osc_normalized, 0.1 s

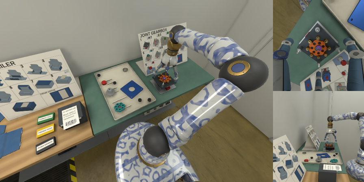R 386 -290 116, 0 0 -100, 97 23 0, 142, tips 0 -82 147, 70 41 147, -70 41 147. Base. Camera 6 117 613, 54 -27 -80, -45 -89 0

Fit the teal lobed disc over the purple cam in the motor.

[-0.001, 0.011, 0.039, 0.000, 0.000, -0.028, -0.76, 0.000, 0.019, 0.001, -0.020, -0.012, 0.001, 0.019, -0.008, 0.001, 0.000, 0.000, 0.000]
